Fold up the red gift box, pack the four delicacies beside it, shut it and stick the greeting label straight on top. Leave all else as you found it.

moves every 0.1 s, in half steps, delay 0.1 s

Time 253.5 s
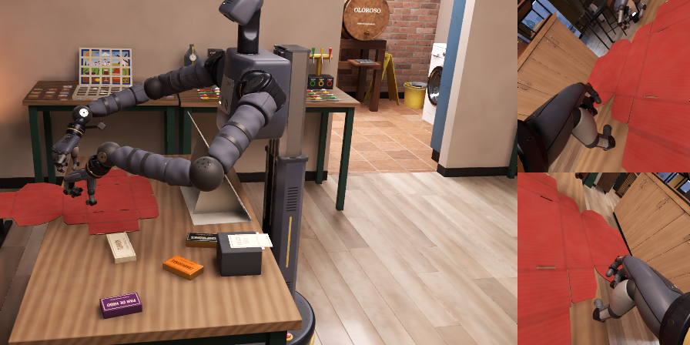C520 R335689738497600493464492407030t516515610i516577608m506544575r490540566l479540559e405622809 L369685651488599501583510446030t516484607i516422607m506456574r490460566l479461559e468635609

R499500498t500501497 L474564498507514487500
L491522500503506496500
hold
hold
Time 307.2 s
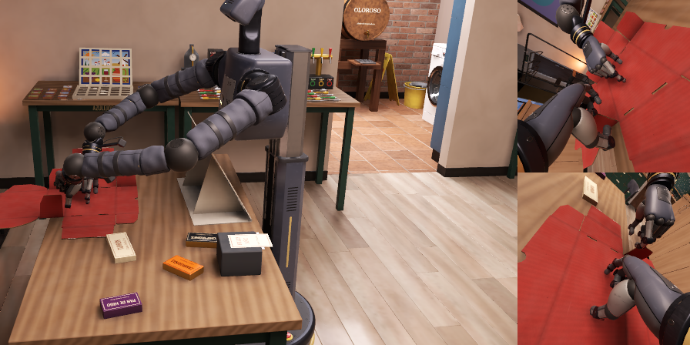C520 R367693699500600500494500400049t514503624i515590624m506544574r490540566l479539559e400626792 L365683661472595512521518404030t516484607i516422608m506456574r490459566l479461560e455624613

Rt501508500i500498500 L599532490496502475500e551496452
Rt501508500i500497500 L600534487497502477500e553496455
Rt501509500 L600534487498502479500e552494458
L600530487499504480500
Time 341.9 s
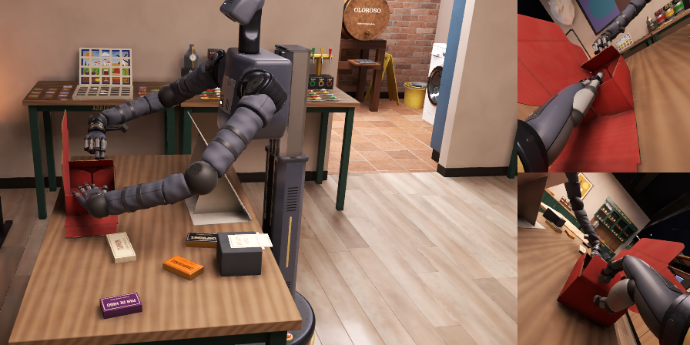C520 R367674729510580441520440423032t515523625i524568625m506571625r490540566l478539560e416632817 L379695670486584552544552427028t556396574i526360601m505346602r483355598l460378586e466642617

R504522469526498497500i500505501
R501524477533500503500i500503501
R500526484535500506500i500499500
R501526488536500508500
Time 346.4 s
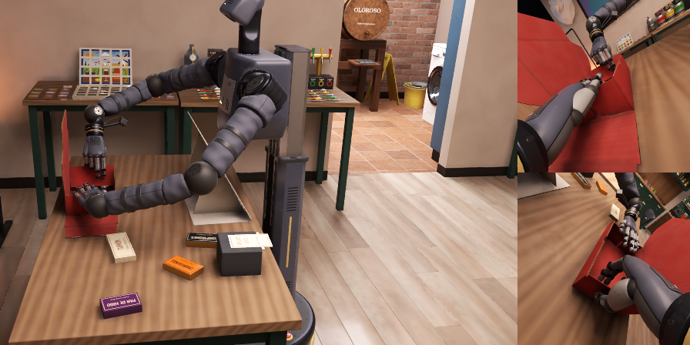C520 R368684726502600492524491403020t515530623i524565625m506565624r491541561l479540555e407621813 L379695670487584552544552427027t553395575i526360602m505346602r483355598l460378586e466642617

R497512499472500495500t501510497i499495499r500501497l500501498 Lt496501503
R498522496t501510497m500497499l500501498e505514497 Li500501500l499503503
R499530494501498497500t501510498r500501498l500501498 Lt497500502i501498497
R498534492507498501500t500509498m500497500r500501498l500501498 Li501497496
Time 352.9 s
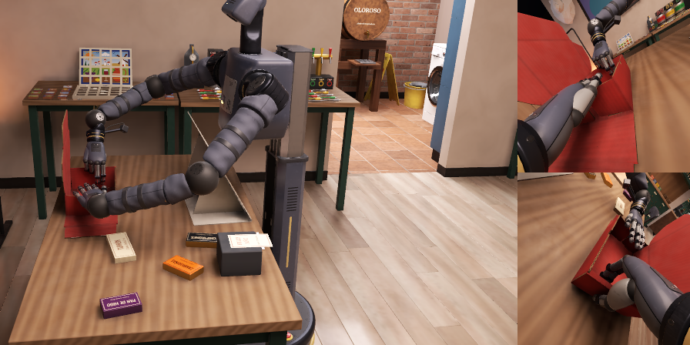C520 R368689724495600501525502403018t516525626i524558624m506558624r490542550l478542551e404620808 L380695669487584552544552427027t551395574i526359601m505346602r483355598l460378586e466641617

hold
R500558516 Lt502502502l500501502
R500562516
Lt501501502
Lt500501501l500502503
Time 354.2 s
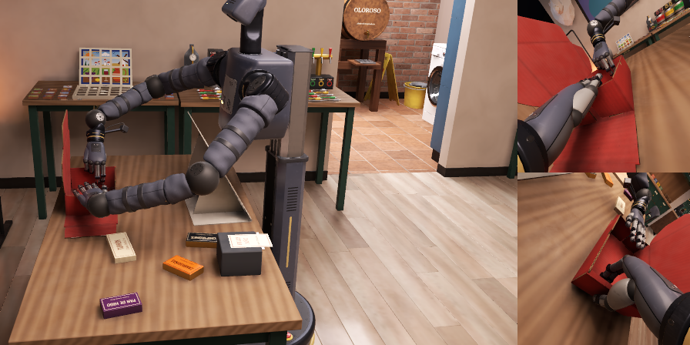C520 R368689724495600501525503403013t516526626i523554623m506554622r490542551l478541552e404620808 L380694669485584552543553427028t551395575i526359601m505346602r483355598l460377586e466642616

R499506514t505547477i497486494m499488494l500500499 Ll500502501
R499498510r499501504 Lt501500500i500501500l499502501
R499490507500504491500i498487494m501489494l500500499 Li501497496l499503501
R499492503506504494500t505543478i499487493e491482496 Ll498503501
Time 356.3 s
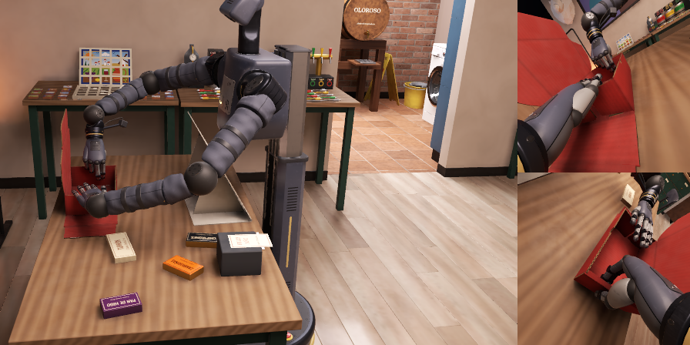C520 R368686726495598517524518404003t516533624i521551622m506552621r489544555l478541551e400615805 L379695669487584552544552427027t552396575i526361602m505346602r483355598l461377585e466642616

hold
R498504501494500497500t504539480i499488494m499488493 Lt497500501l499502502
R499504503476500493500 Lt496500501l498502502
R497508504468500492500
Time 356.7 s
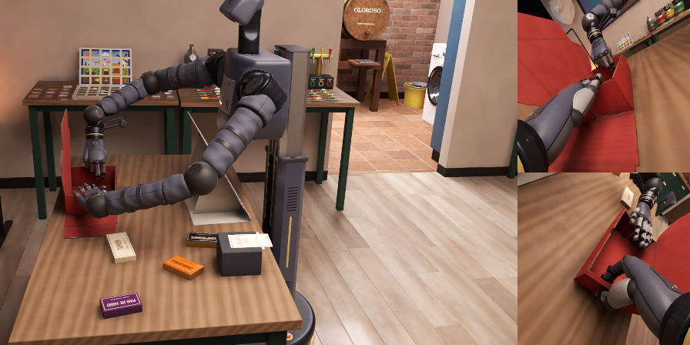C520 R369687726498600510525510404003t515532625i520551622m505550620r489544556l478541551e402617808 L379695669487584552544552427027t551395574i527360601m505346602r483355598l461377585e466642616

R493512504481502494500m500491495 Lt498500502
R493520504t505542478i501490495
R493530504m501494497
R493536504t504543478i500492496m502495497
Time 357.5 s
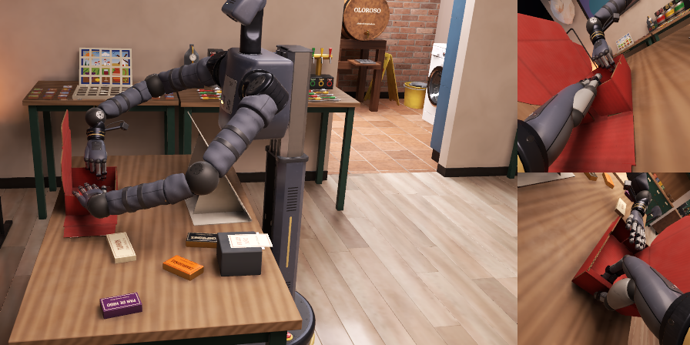C520 R369687725496600503525504403003t517530625i522548621m505548619r490544555l478541551e404619809 L380695669487584552544552427027t550394574i527359601m505346602r483355598l459377585e466642617

R495544507 Lt501501501
Ll501502503
Lt501500501
Lt500500501l501502502
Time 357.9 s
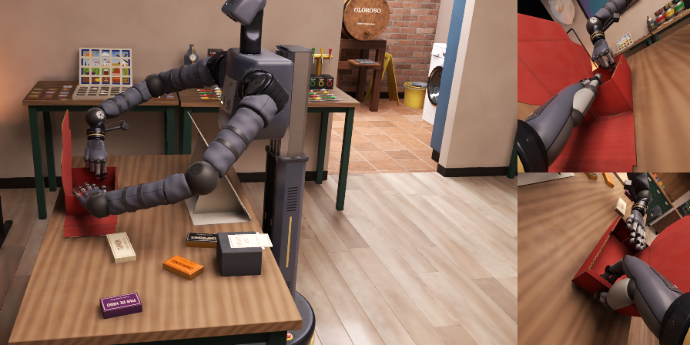C520 R369687725496600503525504403003t517530625i523548621m505548619r490544555l478541551e403619809 L380695669486584552544552427027t550395575i527359601m505346602r483356598l460375583e466642617

hold
Rt503538483i498496498m501497499 Lt502502501l500504505
R495546507t501531488i499499500m501501501 Ll500504505
Rt500526491i500501501m501503502 Lt503502500i500501500
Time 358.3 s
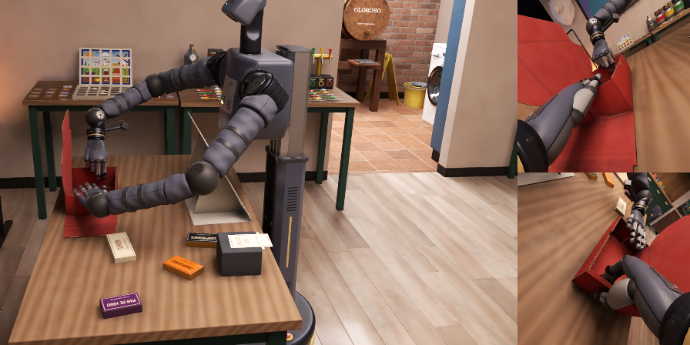C520 R369687725496600503525504403004t517530625i522548621m506548620r490544555l478541551e403619809 L380695669486584552543552427028t550395575i527359601m505346602r483355598l460376584e466642617

R495548507t500523493i501502501m500504502 Li500497496
Rt500521494i500503501m500504502 Lt502501500
Rt499520494i500503501m500503501 Lt503501500
R496546509t499519495m500503501 Lt504501500l499504503
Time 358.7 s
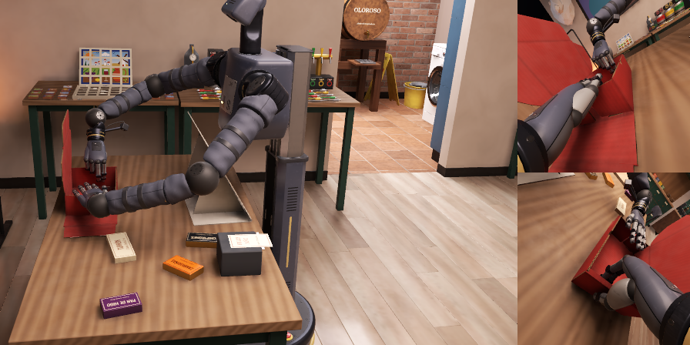C520 R369688725495600503525504403010t517528625i522552623m506553622r490543554l478541551e403619808 L380695669486584552544552427028t551396574i526360601m505346602r483355598l461376584e466642616

Rt499519495i501502501 Lt502500500
Rt499518496 Lt502501500i500501500
Rt499518495 Lt500500501i500497496l499503503
Ri500501500 Lt499500500l499504503
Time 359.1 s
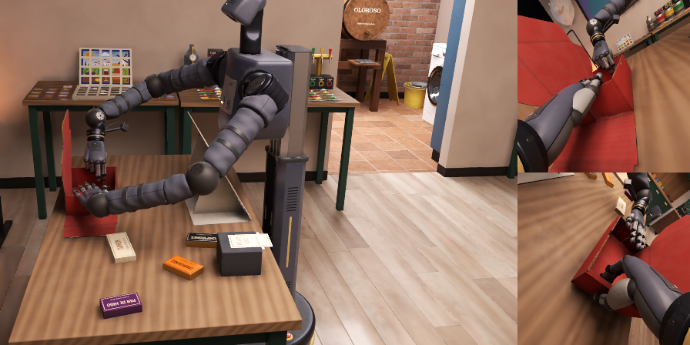C520 R369688725495600502525504403013t517526626i523554624m506554623r490543553l478541551e403620808 L380695669485584552543553427027t553396574i526361603m505346602r483355598l460377585e466642616

R491506500499500498500 L491506500499500498500t500500501l499503502
Lt499500500l500504503
Ll500501500
Rt499516496 Li500501500l500500498
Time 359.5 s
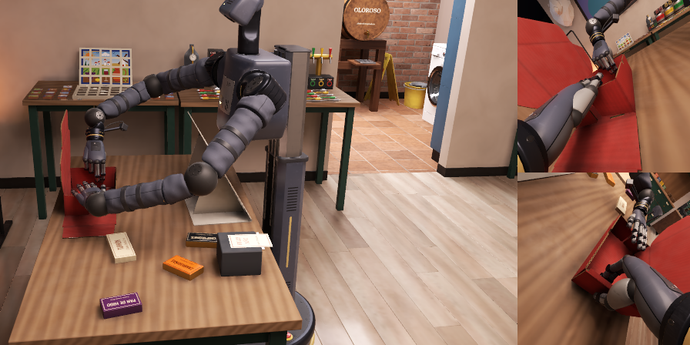C520 R368688725494600503526505404011t517529625i523555624m506555623r490544554l478541551e403619809 L378694669484584551542553426028t552395574i526359600m505346602r483355598l460380589e466642616

Li501497496l499498496
Ll500497495
R499520503499502494500t500515496m500501501 L504518500502500495500l500497494
R500540509497504490500 L511530499503500489500t500500501l500497494
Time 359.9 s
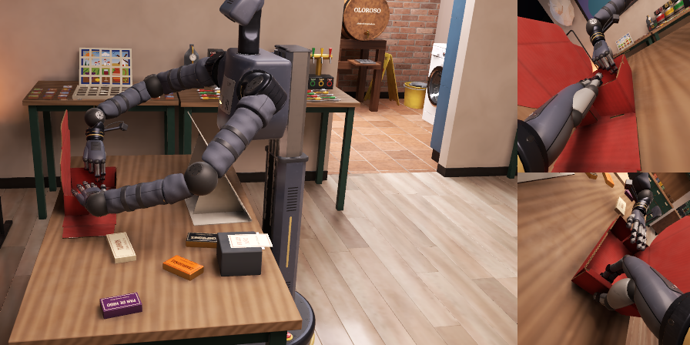C520 R368688724495600503526504403012t517528625i523555624m506555623r490543554l478541551e403619809 L379694669485584552543553427028t552395574i527359600m505346602r483355598l460377586e466642616

R502554512497506486500 L512536498502500487500t500500501l500497494
R501556515 L509534500t500501502i500501500l500499499
R502554517 Lt502502503i500497496l500501502
Lt503503503i500497496l500501503
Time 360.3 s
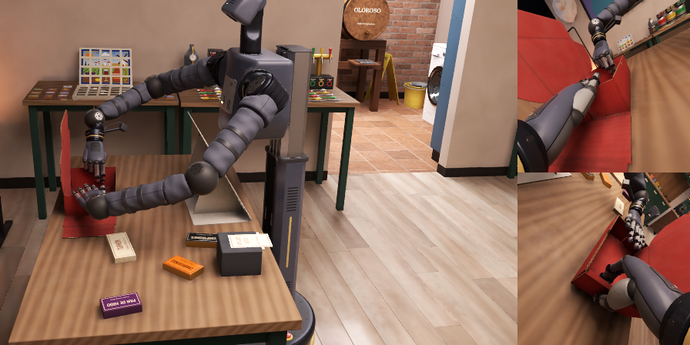C520 R368688724497600502524503403015t516526626i523555624m506556624r490543552l477541551e403620808 L380695669490584554546552428024t548393572i526361602m505346602r483355598l460375581e465642617

Ll499502503
Lt504504504l499502504
Lt504503504l499504505
R502554517t500518496 Lt503503505
R502558517 Lt502503504l500505506
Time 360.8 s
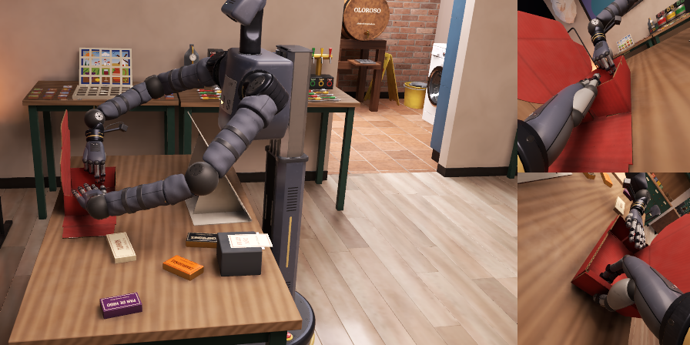C520 R368688724496600502524503403015t516526626i523555624m506556624r490543552l477541551e403620808 L380695669489584554545552428026t549394573i526360601m505346602r483355598l460375582e466642617

R501562518 Lt502503504l500504505
R501562520 Lt501503503l500504505
Lt502502503l500504505
hold
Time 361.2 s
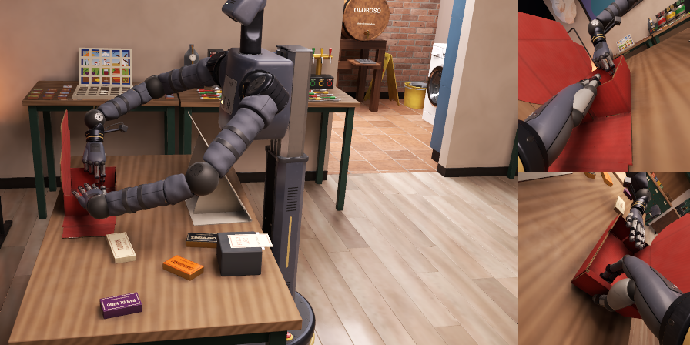C520 R368689724496600502524503403016t516525626i523555624m506556624r490542551l477541551e403621807 L380695669488584554545553428026t547394575i526360601m505346602r483355598l460376584e466642617

Ll500505505
Lt503502502l500504505
L501534502t504503502l500504505
hold
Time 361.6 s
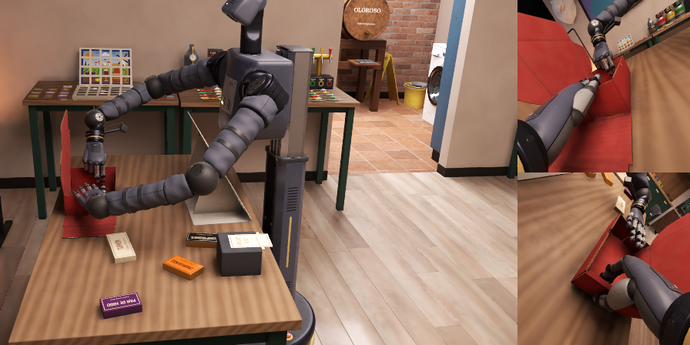C520 R368689724495600503524504403016t516525626i523555624m506556624r490542551l477541551e403621807 L380695669488584554545553428027t549394575i526360601m505346602r483355598l459376584e466642617

Lt504503502l501503504
R502554521t501527492i499496499m500496498r500500506l501500501 Lt506503502l501504504
R502544521t503540485i498490496m499490495 Lt505503502l500504505
R501532522t505549477i497485493m499486492 Ll500504504
R500520521 Ll499505505
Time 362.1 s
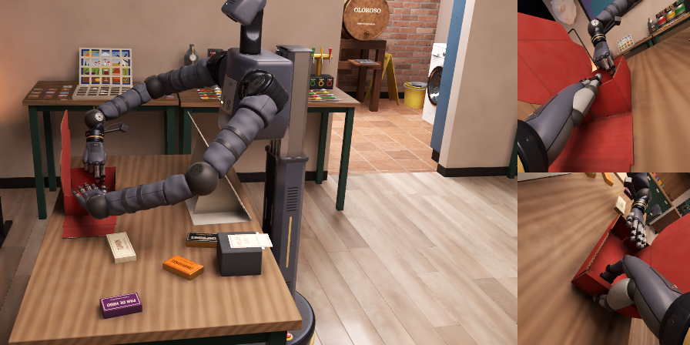C520 R368689724496600503525504403011t516526626i522552623m505551622r490542552l478541552e403620808 L380695669488584554545553428027t551395575i526360601m505346602r483355598l461376584e466642617

R501510518t505547476r500501504l501500500 Lt502502502l499506506
R500502516 L508536502498500492500t502501501l498506506
R499498512497506490500t505545477i499488494l500500499 Ll498506506
R498500508506506494500e495486498 Lt501500500l497505505
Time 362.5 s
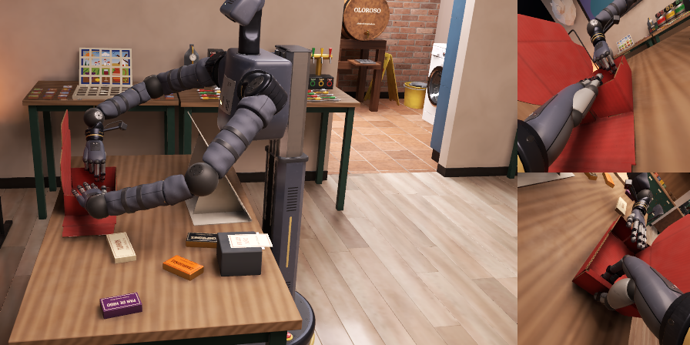C520 R368687725498600504525505403006t515530625i521552623m504551622r490544555l478541552e403620808 L379694669487584553544553428028t552396575i526359601m505346602r483355598l462376585e466642616

R497504504515506499500i499488494 Lt499500500l497506505
R497504499521504500500t505541479 Ll497506505
R497504499518504499500t505539480i498487494m501490494 Lt499500500l497505503
Rm501489494 Li500501500l497504502
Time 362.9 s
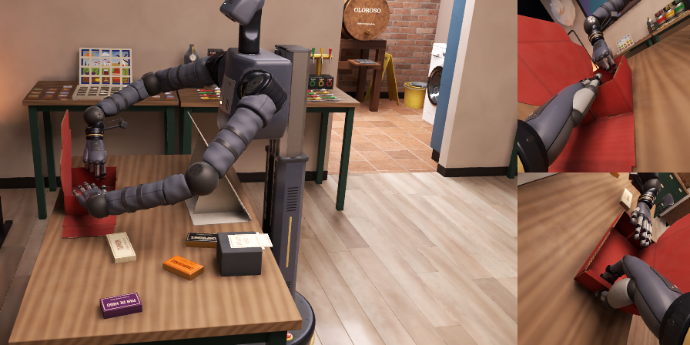C520 R368687726496598517524518404003t515534624i522552623m504552621r490544555l477541551e400616805 L379694669486584553543553427027t550395574i526359601m505346602r483355598l460377585e466642616

R497504499504502498500 L508536498i500497496l497503501
Ll498504502
R497504499 Lt502502503l498503501
Ll499502501
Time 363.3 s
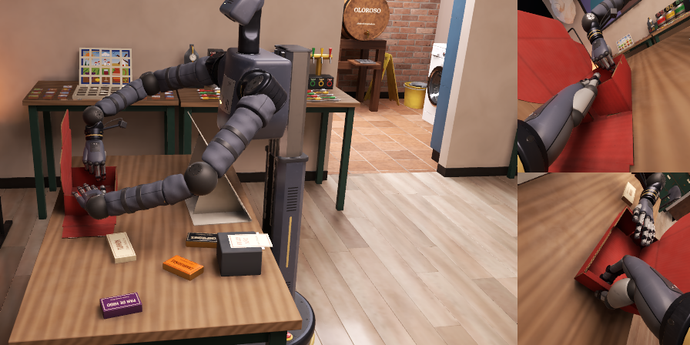C520 R369687726497598519523519405003t516534624i522552623m506552621r490544556l477541551e400616804 L380695669488584553545552428026t549393572i526360601m505346602r483355598l460380586e466642617

R497504499 Lt502502504l499501501
Lt502503504
R498502501495500498500 Lt502503504i500501500l499501502
R497500504478498496500 L505528502t501503504i501497496
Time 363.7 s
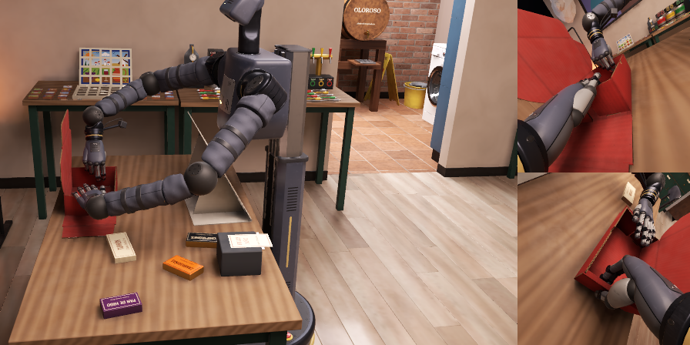C520 R369687726497598518523519404003t516533624i522552623m506552621r490544556l477541551e401616805 L380696669489584553545552428026t549393573i526359601m505346602r483355598l460379585e466642617

R497502506468498495500 Lt501502504l499501503
R496510505
R496520505t505542478i498489494m499492495 Lt501502504
R496528505495504496500 Lt501503503i500501500
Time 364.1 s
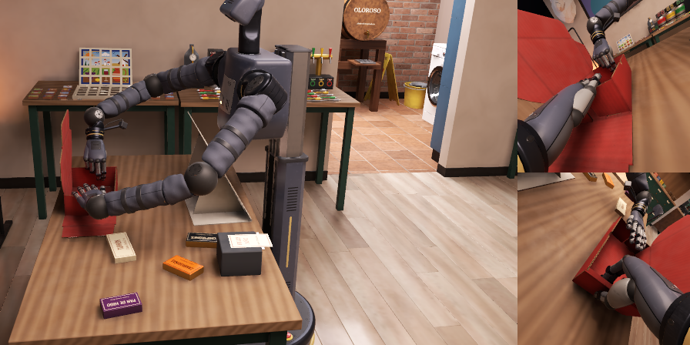C520 R369687726498600504526505403003t516531625i522550622m505549620r490544556l477541551e403619808 L380695669488584553545552428026t549394574i527359600m505346602r483355598l459377584e466642617

R496536505m501493496 Lt503504503i500497496
R495542507i500491495m503495496 Lt504504503
R495546507m502495497 Lt507504503l500503504
Ll501503504
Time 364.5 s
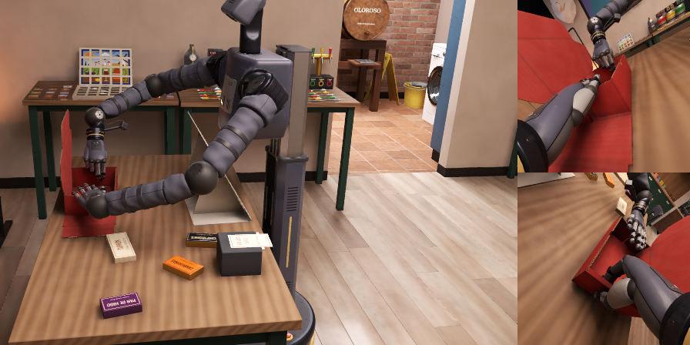C520 R369687725496600504526505403003t517530625i521548621m507548620r490544555l477541551e403619808 L380695669489584553545552428027t548395575i526359601m505346602r483355598l459377585e465642617

L503532501t505503502
Ri499492496 Li500501500l501503504
Lt503502501i500497496
hold
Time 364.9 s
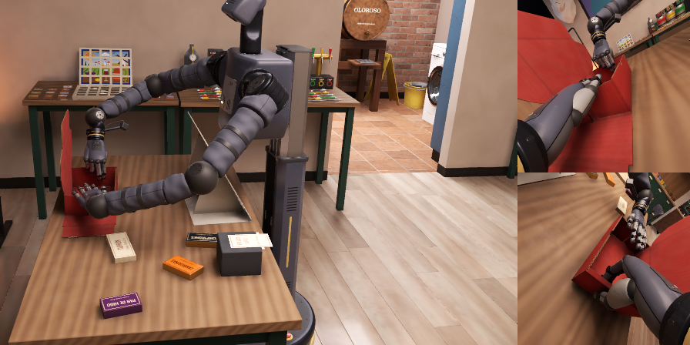C520 R368687725495600504525505403003t518530625i521548621m507548620r490544555l477541551e403619808 L380695669488584553545552428027t550395575i526361602m505346602r483355598l460376584e465642617

Lt503501501
Rt502539482i500494498m499497499r500499500 Lt502501501i501497496
R496546509t501532487i500498499m499500500l501501500 Lt501501500i500501500l500504505
R496548509t500526490i500501500m499502501 Li501497496
R496550509t499523492i500502501m500504502 Lt502501501
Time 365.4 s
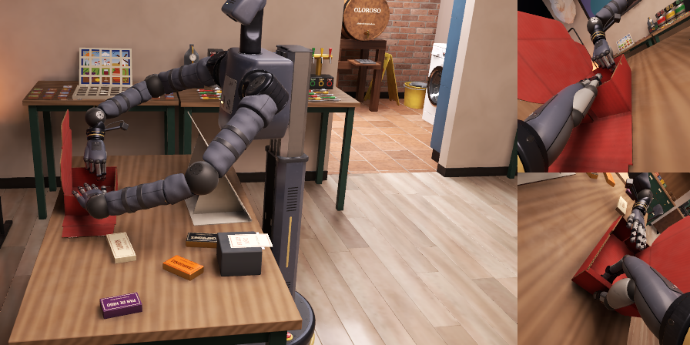C520 R368688725495600504525505403004t518530625i522549622m506549620r490544555l478542551e403619808 L380695669488584553545552428026t549395574i526361602m505346602r483355598l460376584e465642617

Rt499521493i501503501m500504502 Lt502500501
R497548511t499520494i501503501m500503502 Lt503501501i500497496l500505506
Rt499519495m500502501 Li500501500
Rt499518495i500502501m500502501 Lt500501501i500497496l500506507
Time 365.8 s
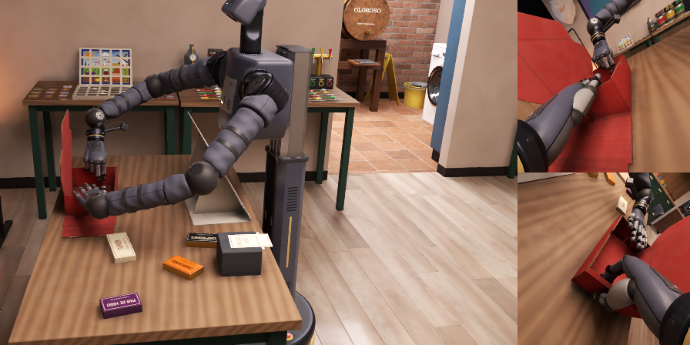C520 R368688725495600504525505403010t518528625i523552623m506553622r490543553l478542550e403620808 L380695669488584553545552427027t550394574i527359601m505346602r483355598l460376584e466642617

Lt499500501
Rt499518496i500501501
Rm500501500
R491508500499500498500 L491506500499500498500t500501501i500501500
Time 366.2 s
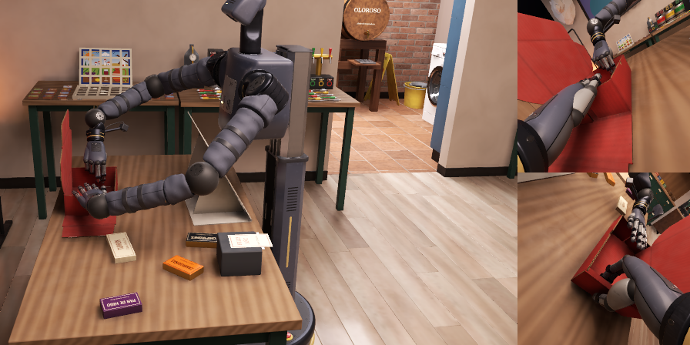C520 R368688725495600504525505403013t517527625i523554624m506554623r490543553l478542550e403620808 L380695669487584553544553427027t549394574i526359600m505346602r483355598l460376584e466642617

Lt501501501i500497497
R492510498495502496500 Ll501506506
Ll500503502
R498510501 Li500500499l500501500
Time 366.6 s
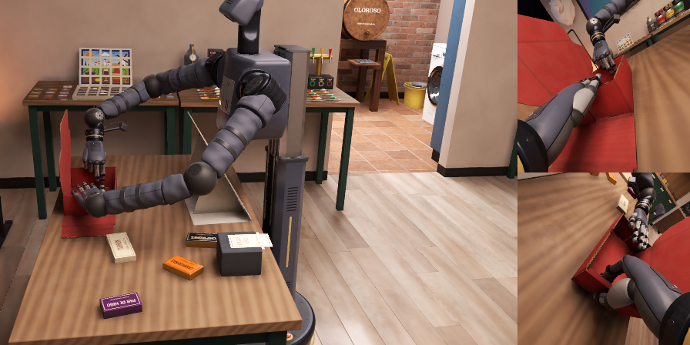C520 R367688725494600505526507404011t518529626i523555624m506555623r490543554l478542551e403619808 L379694669486584552544553427028t551395575i526358599m505346602r483355598l461381590e466642617

L502512499i500500499l500499499
R498516501497502495500t499515495 L502514499i500500499
R501534506492504489500 L507524501500500496500i501497496l500499499
R504550512490506485500 L512534501500500491500
